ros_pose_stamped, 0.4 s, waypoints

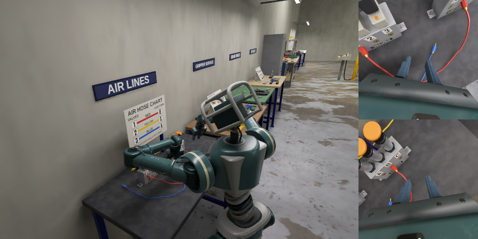R 571 -172 1027, 45 -5 -89, -9 -100 1, 38. L 454 103 991, 40 -9 -91, -22 -98 1, 38. Base. Camera -544 635 1726, 80 -48 -36, -53 -85 -5
right_pose: {position: {x: 0.5714, y: -0.1722, z: 1.0266}, orientation: {x: 0.971, y: -0.045, z: 0.233, w: 0.015}}
right_gripper: {position: 0.0376}
left_pose: {position: {x: 0.4539, y: 0.1032, z: 0.9907}, orientation: {x: 0.972, y: -0.108, z: 0.208, w: 0.026}}
left_gripper: {position: 0.0376}
base: {forward: 0.0000, left: 0.0000, turn_left: 0.000}

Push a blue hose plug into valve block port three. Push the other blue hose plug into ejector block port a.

right_pose: {position: {x: 0.5344, y: -0.0972, z: 1.0002}, orientation: {x: 0.968, y: -0.091, z: 0.232, w: 0.026}}
left_pose: {position: {x: 0.4071, y: 0.2435, z: 0.9984}, orientation: {x: 0.979, y: 0.006, z: 0.206, w: 0.005}}
